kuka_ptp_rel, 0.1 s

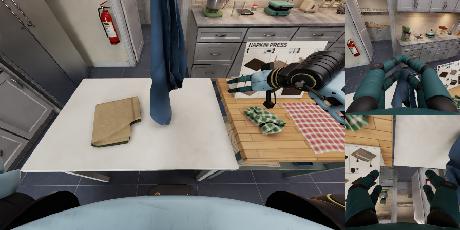R joints 28 76 -14 129 -114 71 123, 509 -296 281, 67 13 -73, -18 98 0, 94, tips 19 -55 131, 19 55 132, -19 55 132, -19 -55 132. L joints 122 28 -73 92 -121 72 -36, 574 28 645, 93 -27 -23, -28 -96 0, 0, tips 19 4 131, 19 -6 132, -19 -9 130, -19 4 131. Torso joints 691. Base. Head 0 54. Camera 127 -1 601, 58 0 -81, 0 -100 0

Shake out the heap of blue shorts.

R: PTP_REL {A1 -0.70, A2 -0.25, A3 -0.33, A4 0.22, A5 -1.09, A6 -2.44, A7 -0.54}
R: GRIP(94.4)
R: SET_thumb({thumb_x 0.0, thumb_y -3.2, thumb_z -2.1})
R: SET_index({index_x 0.0, index_y 5.1, index_z -2.0})
R: SET_middle({middle_x 0.0, middle_y 5.1, middle_z -2.0})
R: SET_ring({ring_x 0.0, ring_y -5.1, ring_z -2.1})
L: PTP_REL {A1 -0.26, A2 -0.31, A3 -0.16, A4 -1.13, A5 -0.08, A6 -0.70, A7 -0.66}
